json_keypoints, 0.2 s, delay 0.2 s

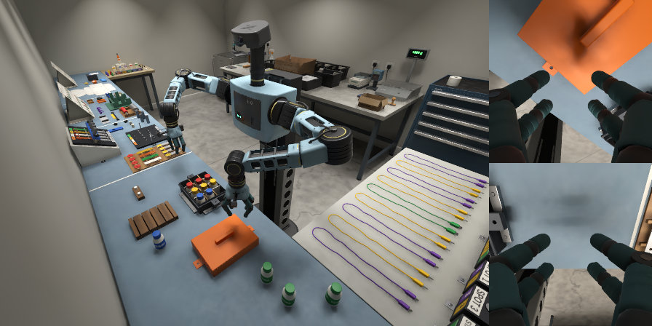R 385 -266 148, 0 0 -100, 1 -100 0, 41, tips 19 -29 131, 19 29 131, -19 28 131, -19 -28 131. L 389 284 131, 0 -2 -100, 71 -70 1, 43, tips 19 29 131, 19 -30 131, -19 -29 131, -19 29 131. Base. Camera 723 778 768, -49 -65 -57, -79 62 -3
{"right": {"points": [385.2, -266.5, 268.5, 384.8, -235.5, 148.6, 385.2, -296.4, 148.4], "thumb": [18.7, -28.6, 130.8], "index": [18.6, 28.5, 131.0], "middle": [-18.6, 27.8, 130.9], "ring": [-18.6, -28.1, 130.7]}, "left": {"points": [389.0, 285.5, 250.6, 411.1, 261.5, 130.9, 366.6, 305.7, 130.2], "thumb": [18.6, 29.4, 131.1], "index": [18.6, -29.6, 131.2], "middle": [-18.6, -28.8, 130.8], "ring": [-18.6, 28.8, 130.8]}, "base": [0.0, 0.0, 0.000]}

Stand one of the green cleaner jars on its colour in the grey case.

{"right": {"points": [385.3, -266.5, 268.4, 384.9, -235.7, 148.5, 385.3, -296.4, 148.3], "thumb": [18.7, -29.1, 130.8], "index": [18.6, 28.4, 131.0], "middle": [-18.6, 27.8, 130.6], "ring": [-18.6, -28.2, 130.6]}, "left": {"points": [411.5, 425.1, 248.9, 433.5, 402.7, 128.9, 389.0, 446.7, 128.9], "thumb": [18.6, 29.3, 131.2], "index": [18.6, -29.5, 131.2], "middle": [-18.6, -29.1, 130.8], "ring": [-18.6, 29.1, 130.9]}, "base": [0.1, 0.0, 0.000]}
